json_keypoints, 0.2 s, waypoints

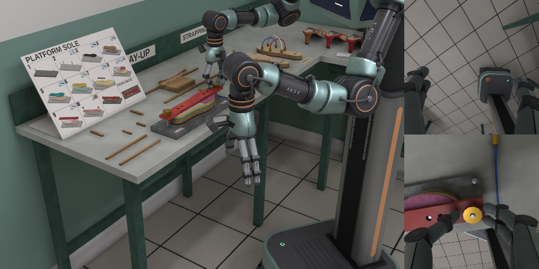R 342 -367 888, -1 0 -100, -87 -49 1, 36, tips 0 -28 146, 12 26 147, -12 26 147. L 528 334 972, 0 0 -100, 0 -100 0, 126, tips 0 75 145, 12 -74 147, -12 -74 147. Base. Camera 913 1260 1584, -27 -84 -47, -95 31 -2
{"right": {"points": [343.5, -367.7, 1007.7, 367.0, -353.6, 887.6, 317.8, -381.0, 887.9], "thumb": [0.0, -27.6, 145.9], "index": [11.5, 25.9, 146.6], "middle": [-11.5, 25.9, 147.0]}, "left": {"points": [527.9, 333.6, 1091.6, 527.7, 260.5, 971.6, 527.7, 406.6, 971.6], "thumb": [0.0, 75.1, 145.4], "index": [11.5, -74.1, 146.5], "middle": [-11.5, -74.1, 146.5]}, "base": [0.0, 0.0, 0.000]}

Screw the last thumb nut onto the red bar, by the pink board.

{"right": {"points": [343.8, -367.7, 1007.7, 366.4, -352.1, 887.5, 318.7, -382.6, 887.9], "thumb": [0.0, -27.8, 145.9], "index": [11.5, 26.0, 146.5], "middle": [-11.5, 26.0, 147.0]}, "left": {"points": [527.8, 333.5, 1091.7, 527.7, 260.5, 971.7, 527.6, 406.6, 971.7]}, "base": [0.1, 0.0, 0.000]}
